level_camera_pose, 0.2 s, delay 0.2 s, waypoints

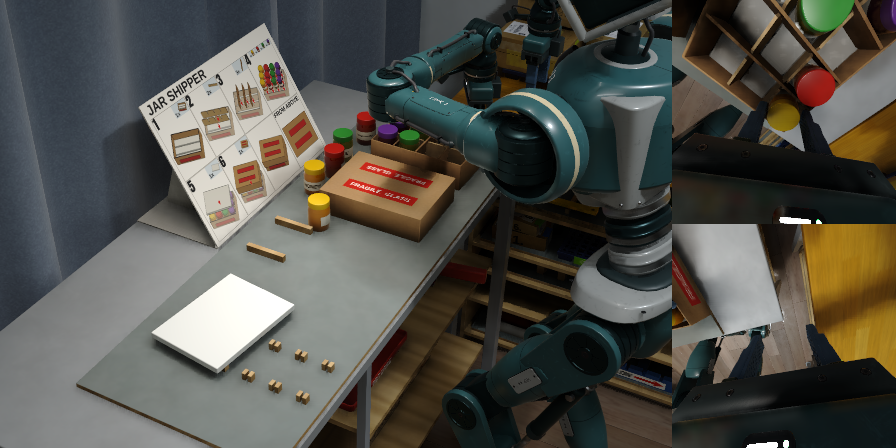R 435 995 1946, 0 100 0, 51 0 86, 60. L 289 1035 1819, 0 100 1, 0 -1 100, 46. Base. Camera 1120, 0 58 82, 100 0 0
R609749736500600500551500586060 L572759705500600501500499600046 B500500500

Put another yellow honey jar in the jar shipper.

R609749736500600501551499586060 L572757705500600501500499600047
